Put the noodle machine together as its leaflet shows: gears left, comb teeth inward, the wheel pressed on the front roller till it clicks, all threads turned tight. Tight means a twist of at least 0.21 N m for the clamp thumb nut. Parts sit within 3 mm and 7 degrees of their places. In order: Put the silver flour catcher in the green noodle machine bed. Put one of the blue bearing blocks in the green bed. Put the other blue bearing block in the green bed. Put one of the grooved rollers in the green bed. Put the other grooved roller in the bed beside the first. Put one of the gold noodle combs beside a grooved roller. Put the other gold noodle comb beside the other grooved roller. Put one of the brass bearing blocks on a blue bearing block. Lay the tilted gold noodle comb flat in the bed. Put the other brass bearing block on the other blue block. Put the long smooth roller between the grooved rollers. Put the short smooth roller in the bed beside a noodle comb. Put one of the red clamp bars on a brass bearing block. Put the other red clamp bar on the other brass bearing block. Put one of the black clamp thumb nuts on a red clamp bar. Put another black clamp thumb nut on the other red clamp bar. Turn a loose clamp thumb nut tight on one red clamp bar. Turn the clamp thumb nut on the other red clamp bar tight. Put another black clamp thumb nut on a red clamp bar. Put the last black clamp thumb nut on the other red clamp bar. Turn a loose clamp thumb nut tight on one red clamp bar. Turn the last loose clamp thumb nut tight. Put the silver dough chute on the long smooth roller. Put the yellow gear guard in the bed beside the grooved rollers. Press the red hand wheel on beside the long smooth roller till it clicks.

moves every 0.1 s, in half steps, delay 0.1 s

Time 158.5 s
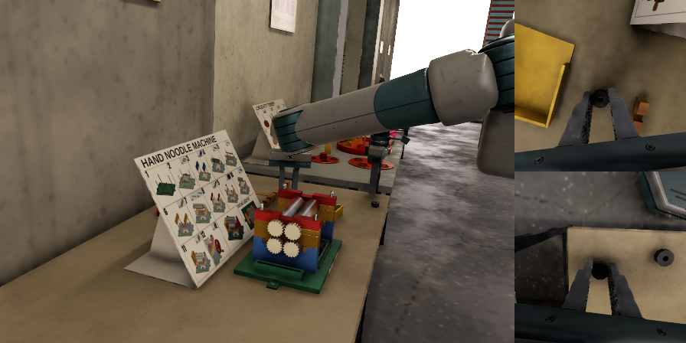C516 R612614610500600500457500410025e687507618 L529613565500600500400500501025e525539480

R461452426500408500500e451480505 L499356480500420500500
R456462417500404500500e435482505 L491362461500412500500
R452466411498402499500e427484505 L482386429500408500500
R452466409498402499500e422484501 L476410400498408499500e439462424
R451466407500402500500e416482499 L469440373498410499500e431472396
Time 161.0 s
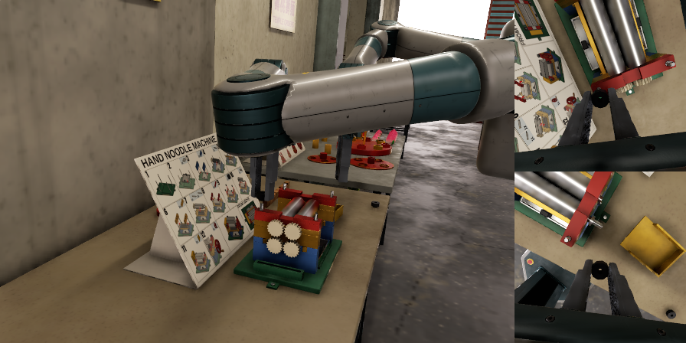C516 R559578516501600500491500600025e601483588 L507578474500600500582500443025e500519389

R460480421499404502500
R470500443499416502500
R483518464499432502500
R495520485499456502500
hold
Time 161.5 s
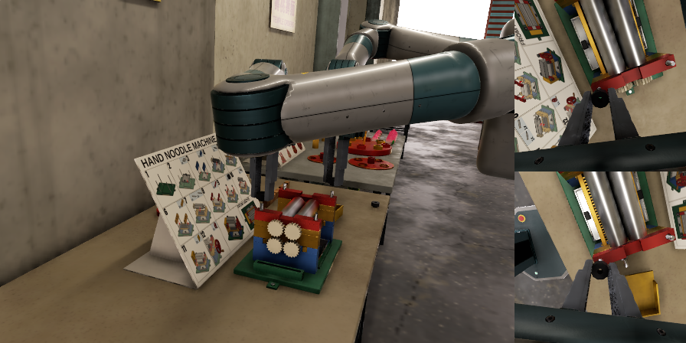C516 R552578503501600500434501575025e589484575 L507579474501600501582500443025e500519389

hold
hold
hold
hold
hold
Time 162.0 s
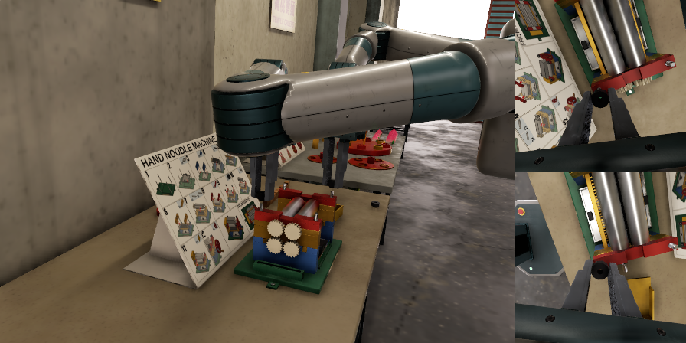C516 R552578502500600500430501571025e589486575 L507578474501600501582500442025e500519389

R505500504 L505498504
R505500504502500501500
hold
hold
hold
R503506500500502500500 L502506501499502502500
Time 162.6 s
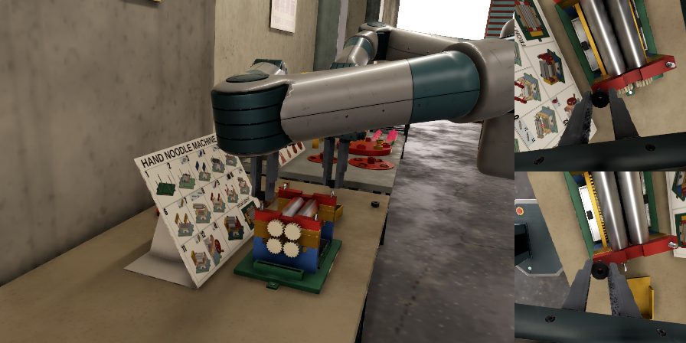C516 R552579503500600500430500571025e589486575 L507578474501600500582500442025e500519390

R504516501500504500500 L500514500
R504524501 L502524501
R503526503 L502526501
R502518501 L502518501
R503510500 L503508500
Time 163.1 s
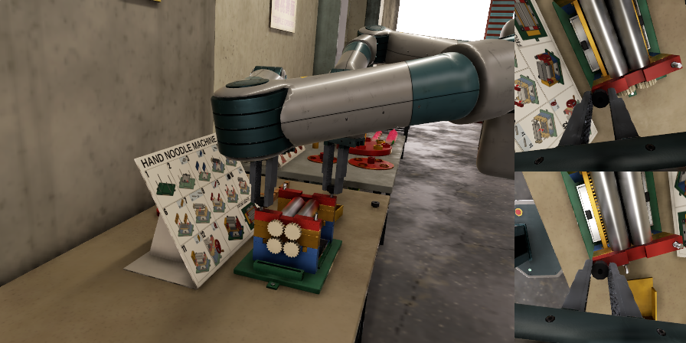C516 R552583503500600500431500572025e588488575 L506583474500600500581500442025e500521390

hold
hold
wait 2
L501498498500528500500
L501498498500558500500
L501498498500594500500
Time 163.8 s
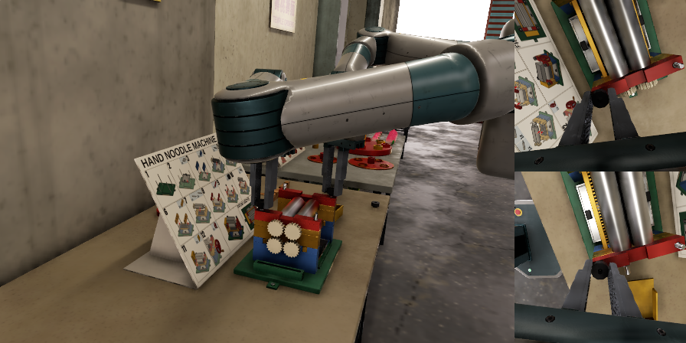C516 R552584503500600500431500572025e588489575 L507584475500600500579500439025e500522390

L501498498500616500500
L501498498500630500500
L501498498500634500500e497486500
L501498498500636500500
R503498500500506500500 L503498500500636500500
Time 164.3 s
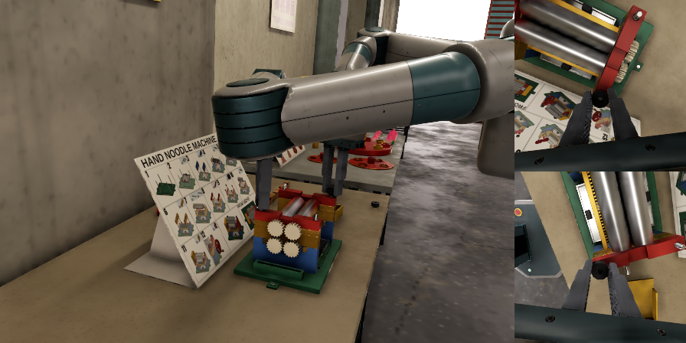C516 R552584503500600500431500572025e588489575 L507584474500600500508500400025e500520390

R503498500500528500500 L503498500500636500500
R502498501500558500500e498496496 L503498500500636500500
R503498500500592500500 L503498500500632500500
R503498500500616500500 L503498500500630500500
R503498500500632500500 L503498500500628500500e497486503
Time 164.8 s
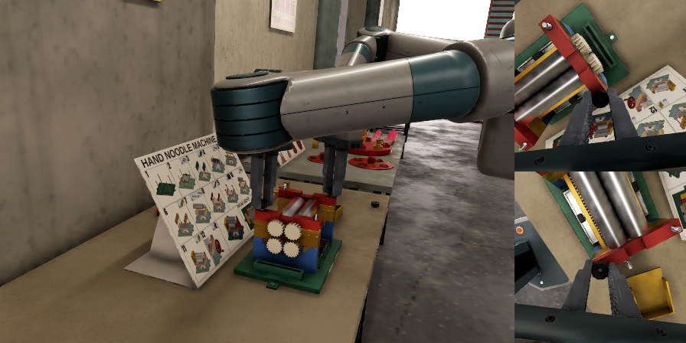C516 R552584503500600500455500589025e588489575 L507584474500600500419500441025e500518390

R503498500500636500500 L503498500500628500500
R503498500500638500500e500496500 L503498500500628500500
R503498500500638500500 L503498500500628500500
R503498500500638500500e502492501 L503498500500628500500
R503498500500638500500 L503498500500628500500
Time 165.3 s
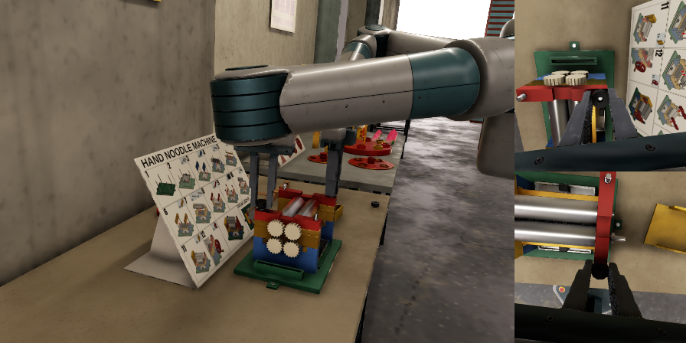C516 R552584503500600500552500586025e588488574 L506584474500600500406500533025e500516390

R503498500500640500500 L503498500500628500500
R503498500500640500500e502494501 L503498500500630500500
R503498500500638500500 L503498500500630500500
R503498500500638500500 L503498500500628500500
R503498500500638500500e498492496 L503498500500628500500e497490503
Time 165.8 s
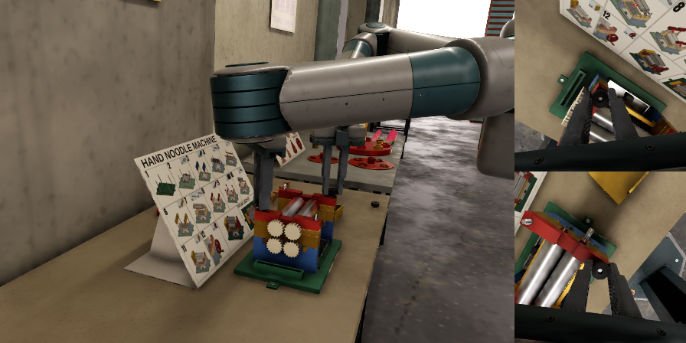C516 R552584503500600500600500498025e588486574 L506584474500600500475500597025e499515390

R503498500502638501500 L503498500500628500500
R501498498502638501500 L503498500500628500500
R501498498500640500500 L503498500500628500500
R501498498500640500500e498492496 L503498500500628500500
R501498498502638501500 L503498500500628500500
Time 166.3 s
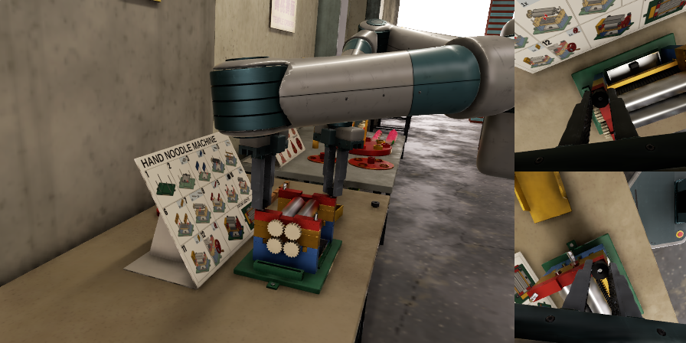C516 R552584503500600500548500412025e588484573 L506584475500600500565500576025e499513390

R501498498502638501500 L503498500500618500500
R500498500500638500500 L503498500500582500500
R500498500500638500500e498490493
R500498500500638500500 Le499496502
R502498501502640501500
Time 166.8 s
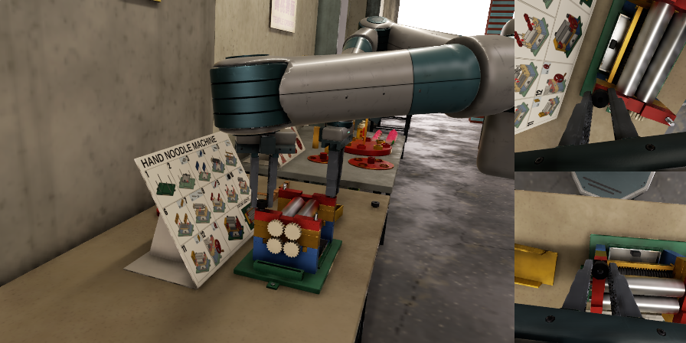C516 R552584503500600500448500414025e588482572 L506584475500600500599500512025e499513390

R502498501500640500500
R502498501500636500500
R502498501500600500500
R502498501500556500500
hold
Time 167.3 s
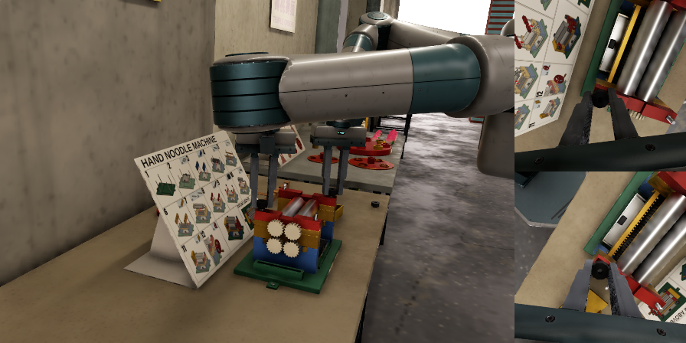C516 R552584503500600500400500497025e587480571 L506584475500600500599500511025e499512390

hold
hold
R502498501500494500511 L501498498500500500511
R502498501502484501500
R503498500500444500500
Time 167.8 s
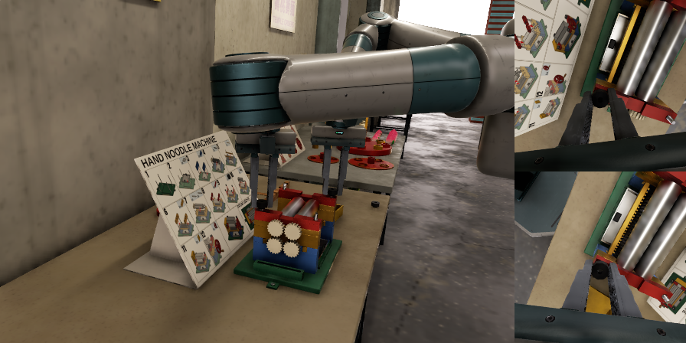C516 R552584503500600500400500505036e588480571 L506584474500600500599500511035e499512390

R506498500500400500500e498506499
R504498501500370500500
R504498501500360500500 L504496501
R503498500500360500500 L504496501500496500500
R503498500500360500500 L503498500500488500500
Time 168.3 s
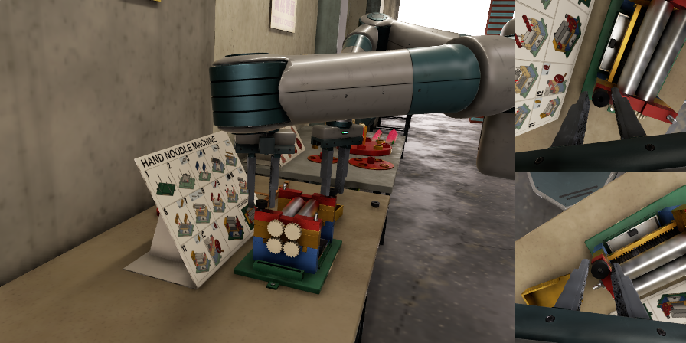C516 R552584503500600500420500440036e588481571 L506584474500600500599500511036e499512390

R503498500499362502500e502512507 L503498500500452500500
R504498501499364502500 L503498500500410500500
R503498500499364502500 L503496500499378502500
R504498501500364500500 L503498500499366502500
R502498501500364500500e502510504 L504498501500364500500e500504503
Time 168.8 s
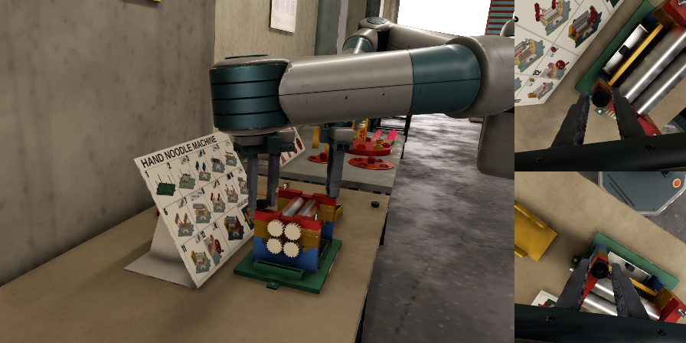C516 R552584503500600500512500401036e588483573 L506584474500600500585500553036e499513390

R502498501500364500500 L503498500500364500500
R502498501500364500500 L503496500500364500500
R503498500500362500500e502510507 L503496500500364500500
R503498500500362500500 L504498501500364500500
R503498500500364500500 L503498500500364500500
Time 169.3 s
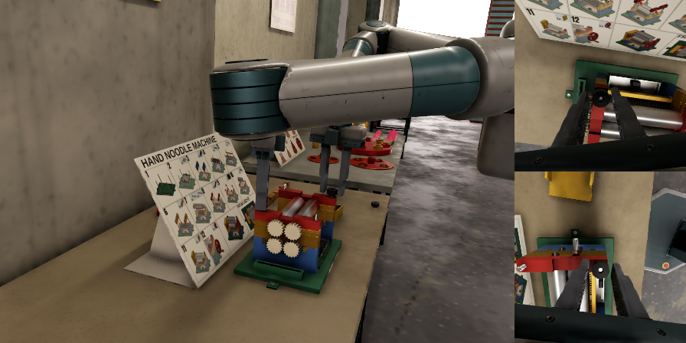C516 R552584503500600500591500459036e588485574 L506583474500600500498500600036e499514390

R503498500500364500500e500510503 L503498500500364500500
R503498500500364500500 L502498501500362500500e500506503
R503498500500364500500 L504498501500362500500
R503498500500364500500 L504498501500364500500
R503498500500364500500e500508503 L504498501500364500500
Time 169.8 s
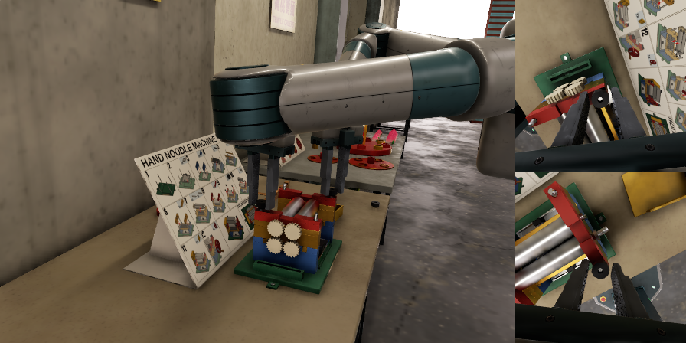C516 R552583503500600500582500558036e588487574 L506584474501600500413501549036e500516390

R503498500500362500500 L503498500499364502500
R503498500500362500500 L503496500499364502500
R503498500500364500500 L503496500499364502500e500508503
R503498500500364500500 L503496503500364500500
R503498500500364500500e498502499 L502498501500362500500
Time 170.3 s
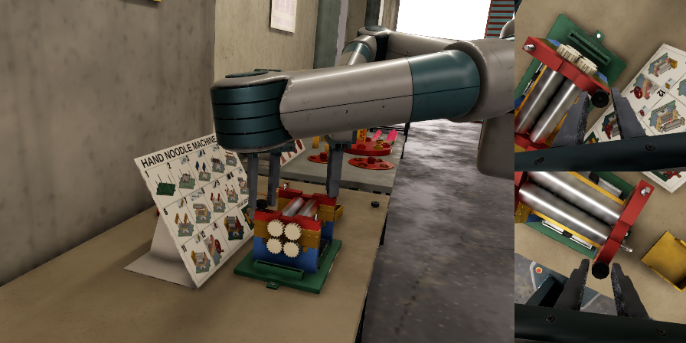C516 R552583503500600500492500600036e588489575 L507583474500600500413500451036e500518390

R503498500500368500500 L503498500500362500500
R502498501500404500500 L503498500499364502500e500508503
L503498500499364502500
L504498501500364500500
R504498501 L504498501500364500500e500506503
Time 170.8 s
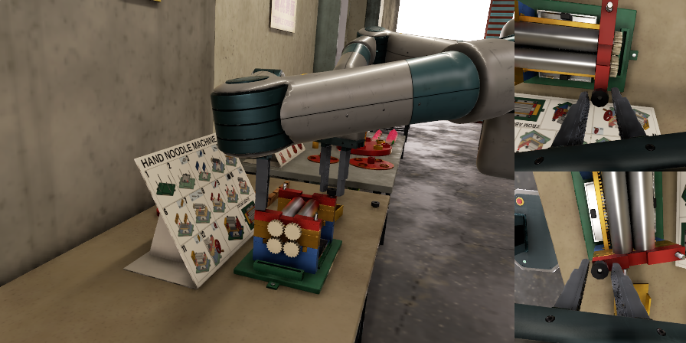C516 R552583503501600500421500562036e588489575 L506583474500600500498500400036e500520390

L503496500500364500500
L502496501500364500500
L502496501500392500500
L503498500500436500500
hold
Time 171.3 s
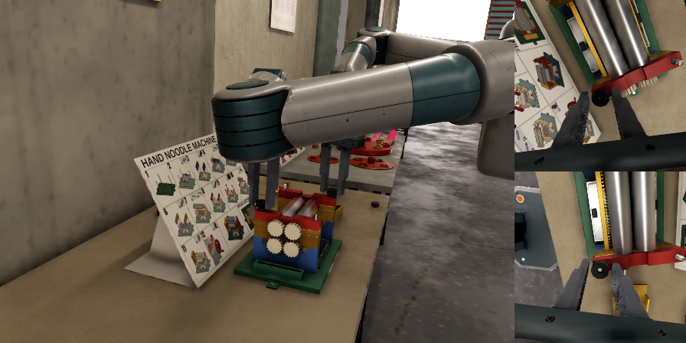C516 R552583503501600500421500561036e588489575 L506583474500600501583500444036e500522390

L503498500
hold
R503498500500498500464 L503498500499500502464
L503498500499502502500
L503498500500508500500
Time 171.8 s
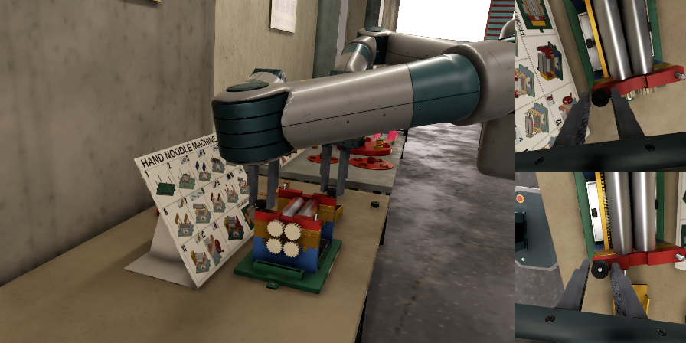C516 R552583503501600500421500561027e588489575 L506583474500600500588500453027e500522390

L503498500500538500500
L503498500500582500500
L503498500500618500500
L503498500500634500500e497488503
R502498501500502500500 L503498500500636500500
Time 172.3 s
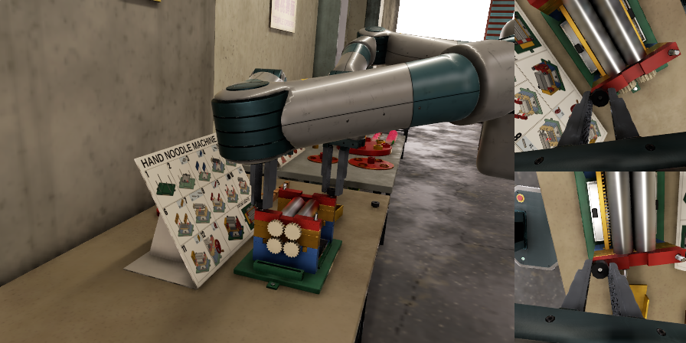C516 R552583503501600500420500561026e588489575 L506583474500600500563500422026e500522390

R502498501500506500500 L503498500500636500500
R502498501500530500500 L503498500500636500500
R502498501500572500500 L503498500500638500500e497488503
R502498501500608500500 L503498500500638500500
R502498501500628500500 L503498500500636500500
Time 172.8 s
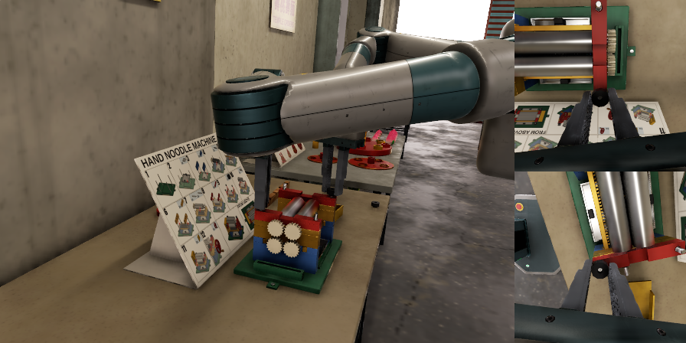C516 R552583503501600500432500573026e588489575 L506583474500600500466500406026e500519390

R502498501500634500500e500492497 L504498498500636500500
R503498500500636500500 L504498498500636500500
R503498500500638500500 L504498498500638500500
R503498500500638500500 L504498498500636500500e499490502
R503498500500638500500 L504498498500636500500
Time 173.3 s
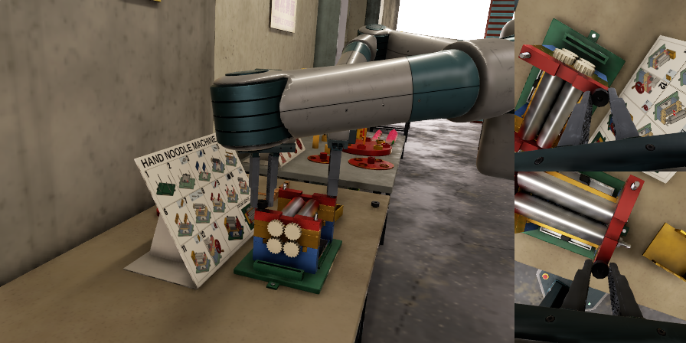C516 R552583503501600500524500597026e588488575 L506583474500600500402500481026e500518390

R503498500500636500500 L503498500500636500500
R503498500500636500500 L501498498500638500500
R503498500500636500500e500492497 L501498498500638500500
R503498500500636500500 L501498498500636500500e497488503
R503498500500636500500 L501498498500636500500
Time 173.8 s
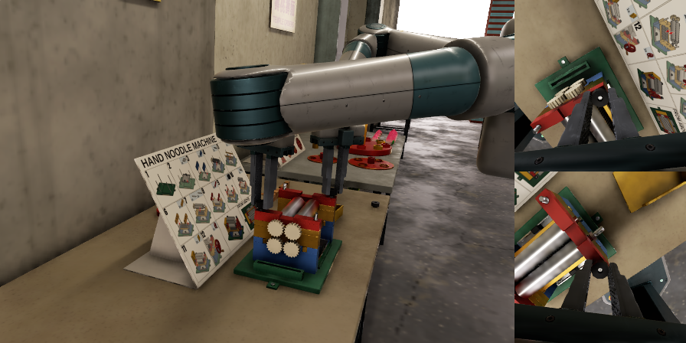C516 R552583503500600499596500529026e589487575 L507584474500600500434500575026e500516390

R503498500500638500500 L501498498500636500500
R503498500500638500500 L501498498499636502500
R503498500500638500500e498490496 L501498498499636502500
R503498500500636500500 L501498498500636500500
R501498498500636500500 L500498500500638500500
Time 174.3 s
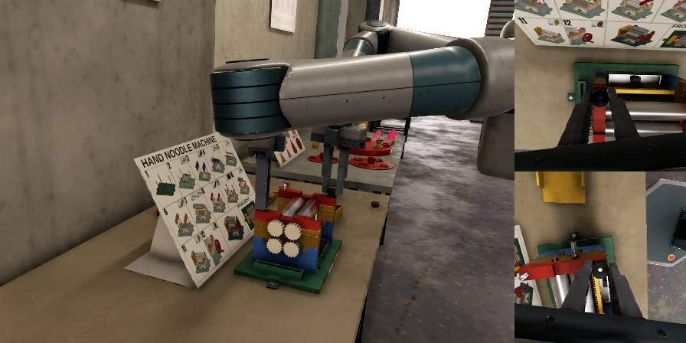C516 R552583503499600500573500432026e588485574 L507584474500600500530500595026e499514390

R501498498500636500500 L502498501502638501500
R501498498500636500500e497492495 L502498501502636501500e497490503
R501498498500636500500 L502498501502616501500
R501498498500638500500 L502498501500572500500
R501498498500638500500e500490497 L502498501500532500500
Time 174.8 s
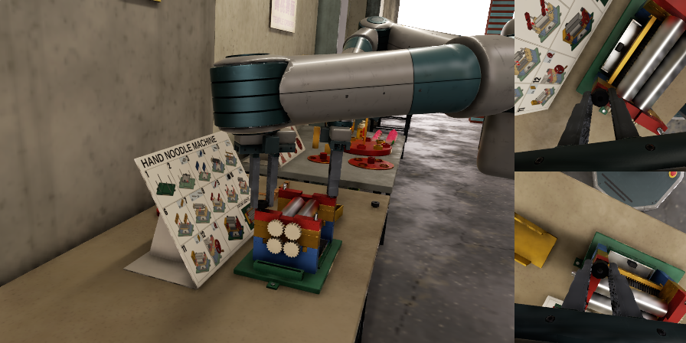C516 R552584503500600501480501402026e588482572 L507584474500600500597500525026e499512390

R500498500500640500500
R500498500500642500500
R500498500500644500500e500484494
R502498501500626500500
R502498501502580501500
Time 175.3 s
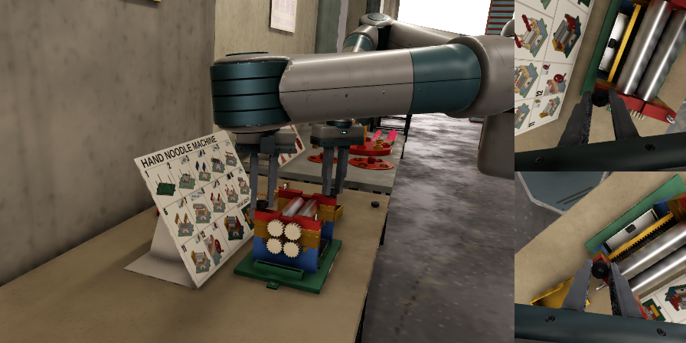C516 R552584503500600500405501470026e587480571 L506584474500600500599500511026e499512390

R502498501502538501500
hold
hold
hold
R502498501500494500510 L503498500502500501510
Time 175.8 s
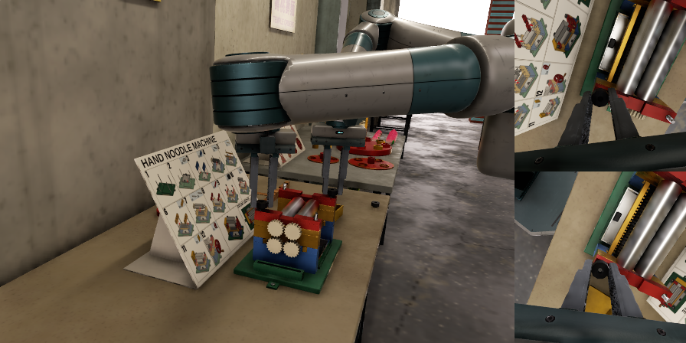C516 R552584503500600501400500506026e587478570 L506584474500600500599500512026e499512390

R502498501500482500500
R503498500500444500500 L503498500
R504498498499402502500
R506498500499372502500
R504498501500360500500e500514506
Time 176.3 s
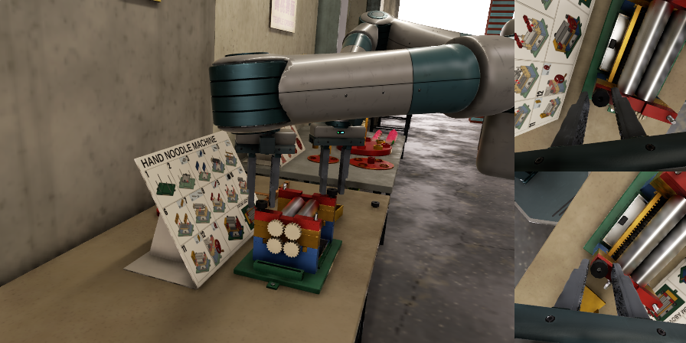C516 R552584503500600500403500477036e587480571 L506584474500600500599500511036e499512390

R503498500500358500500 L503498500500496500500
R503498500500360500500 L503498500500486500500
R503500500499362502500 L503498500500450500500
R503500503499364502500e503510508 L503498500500410500500
R503498503499364502500 L504498501500380500500
